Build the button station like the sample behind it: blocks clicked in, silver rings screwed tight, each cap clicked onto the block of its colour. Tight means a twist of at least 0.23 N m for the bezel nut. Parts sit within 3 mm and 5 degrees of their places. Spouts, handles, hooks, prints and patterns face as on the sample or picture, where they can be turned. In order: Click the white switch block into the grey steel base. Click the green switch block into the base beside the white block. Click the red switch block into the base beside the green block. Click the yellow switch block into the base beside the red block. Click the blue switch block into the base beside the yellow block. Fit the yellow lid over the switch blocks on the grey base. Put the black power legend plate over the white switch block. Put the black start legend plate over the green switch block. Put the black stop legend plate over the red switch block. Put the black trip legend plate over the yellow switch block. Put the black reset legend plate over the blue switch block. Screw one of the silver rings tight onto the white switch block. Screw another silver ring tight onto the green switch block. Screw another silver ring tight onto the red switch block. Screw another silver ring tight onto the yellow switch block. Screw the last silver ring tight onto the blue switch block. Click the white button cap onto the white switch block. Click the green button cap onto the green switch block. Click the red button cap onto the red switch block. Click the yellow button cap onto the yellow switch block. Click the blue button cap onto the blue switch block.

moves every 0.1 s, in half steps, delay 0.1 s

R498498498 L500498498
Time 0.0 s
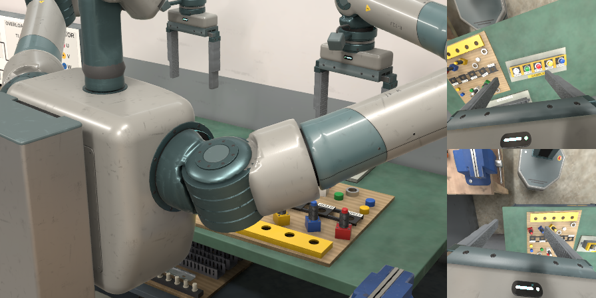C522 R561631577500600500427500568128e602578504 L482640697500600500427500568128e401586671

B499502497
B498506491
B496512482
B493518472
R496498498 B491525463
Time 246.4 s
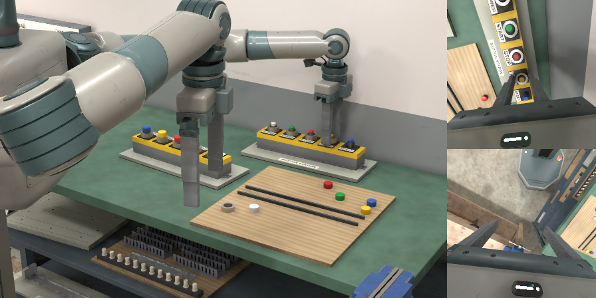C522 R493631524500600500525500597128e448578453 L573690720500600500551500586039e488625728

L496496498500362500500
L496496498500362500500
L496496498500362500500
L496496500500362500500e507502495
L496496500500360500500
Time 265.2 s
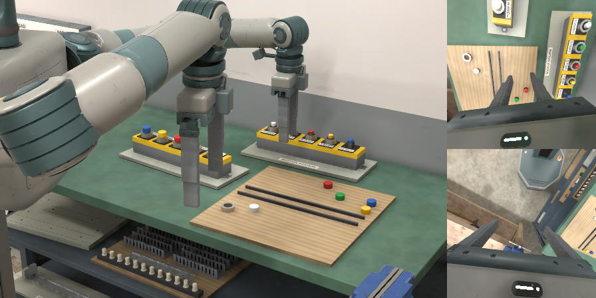C522 R493631524500600500525500597128e448578453 L538674683501600501533499595048e474620739

L436498434500450502500
L438498434498450502500
L438498434498448500500
L438498434498448500500e515500489
L436498434500450502500
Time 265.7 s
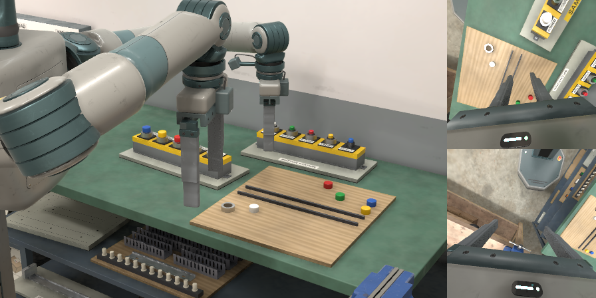C522 R493631524500600500525500597128e448578453 L527674671501600500500500600048e475621738

L436498434500450502500
L436498434500450502500
L438504434498450500500
L438510434498450500500
L438532436498450500500
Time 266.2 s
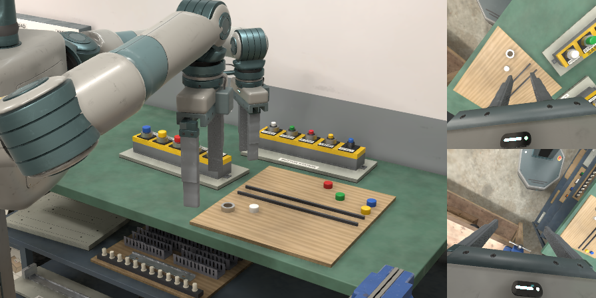C522 R493631524500600500525500597128e448578453 L514674658500600501465500594048e480622734

L438556436500452502500
L447580447500458502500
L460598460500468502500
L476594476
L485578489498492500500
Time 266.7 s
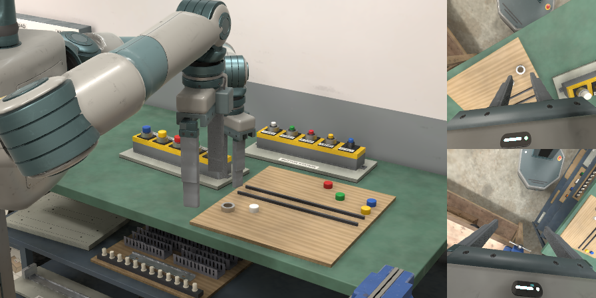C522 R493631524500600500525500597128e448578453 L503691646499600501438499578048e485631728

L492548495
L496524500
hold
hold
hold
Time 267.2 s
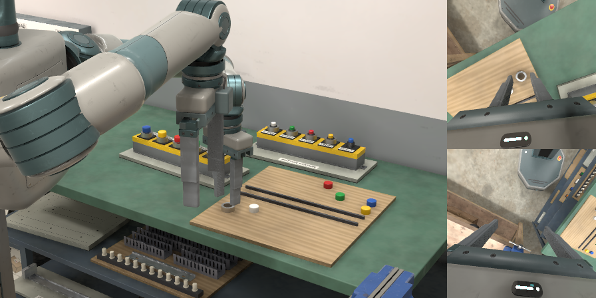C522 R493631524500600500525500597128e448578453 L502697646500600500437500578048e484634729

L500512498
L500526498
L500534498e503508494
L500530500e500508496
L500518500
hold
